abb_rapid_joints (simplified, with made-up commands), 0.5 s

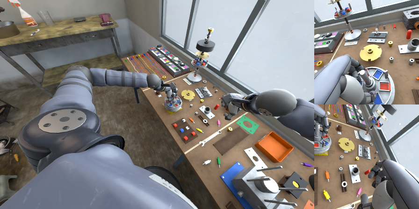R joints 86 37 -87 114 57 -70 58, 521 -49 974, 0 0 -100, 91 42 0, 25, tips 16 19 106, 16 75 108, 6 43 74, -10 40 66, -22 39 59. L joints 64 64 -83 110 51 -40 66, 542 219 865, 0 -35 -94, -100 1 -1, 25, tips 15 -19 124, 15 -74 125, 6 -43 73, -10 -41 63, -21 -39 58. Torso joints 680. Base. Head 35 52. Camera 111 44 1384, 50 36 -79, 58 -81 0
T_ROB_R: MoveAbsJ [86.1,36.5,-87.5,114.4,56.5,-69.8,57.9], v10, fine, tool0;
T_ROB_R: g_MoveTo 25.2;
T_ROB_R: Set_thumb [16.1,18.8,106.1];
T_ROB_R: Set_index [16.4,74.6,107.7];
T_ROB_R: Set_middle [6.4,43.4,74.0];
T_ROB_R: Set_ring [-9.6,40.2,65.7];
T_ROB_R: Set_little [-21.7,39.0,59.2];
T_ROB_L: MoveAbsJ [63.9,63.8,-83.3,110.1,51.1,-40.5,65.5], v10, fine, tool0;
T_ROB_L: g_MoveTo 25.4;
T_ROB_L: Set_thumb [14.8,-18.5,124.3];
T_ROB_L: Set_index [14.9,-74.5,125.4];
T_ROB_L: Set_middle [6.2,-43.5,73.1];
T_ROB_L: Set_ring [-10.3,-40.9,62.8];
T_ROB_L: Set_little [-21.3,-38.8,58.0];
Set_torso [679.7];
Set_base [0.0,0.0,0.0];
Set_head [35.4,52.0];

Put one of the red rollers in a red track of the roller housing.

T_ROB_R: g_MoveTo 25.5;
T_ROB_R: Set_thumb [16.0,18.3,106.1];
T_ROB_R: Set_index [16.6,75.1,107.3];
T_ROB_R: Set_middle [6.4,43.4,74.1];
T_ROB_R: Set_ring [-9.6,40.2,65.8];
T_ROB_R: Set_little [-21.6,38.9,59.2];
T_ROB_L: MoveAbsJ [65.7,64.7,-82.4,111.4,53.6,-42.5,64.3], v40, fine, tool0;
T_ROB_L: g_MoveTo 24.7;
T_ROB_L: Set_thumb [15.0,-19.4,124.3];
T_ROB_L: Set_index [14.8,-74.2,125.3];
T_ROB_L: Set_middle [6.1,-43.7,74.5];
T_ROB_L: Set_ring [-10.3,-40.9,65.4];
T_ROB_L: Set_little [-21.4,-39.0,59.6];
